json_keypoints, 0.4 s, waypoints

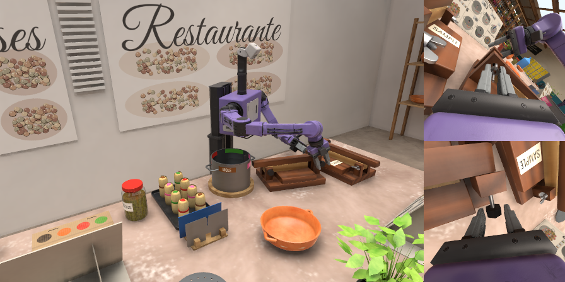R 651 -359 113, 29 24 -93, 69 62 37, 42. L 535 -227 114, 65 -76 0, -62 -53 58, 18. Base. Camera 813 -1722 752, -47 80 -37, 87 49 -3
{"right": {"points": [616.6, -388.3, 224.0, 629.5, -378.3, 101.1, 672.2, -340.0, 124.3]}, "left": {"points": [457.0, -135.9, 114.6, 523.4, -237.1, 125.3, 546.7, -217.0, 103.1]}, "base": [0.0, 0.0, 0.000]}

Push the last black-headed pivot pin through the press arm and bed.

{"right": {"points": [614.9, -386.6, 223.2, 642.3, -363.8, 108.2, 656.1, -351.4, 115.7]}, "left": {"points": [457.1, -136.0, 114.6, 528.9, -232.4, 120.1, 541.3, -221.8, 108.4]}}
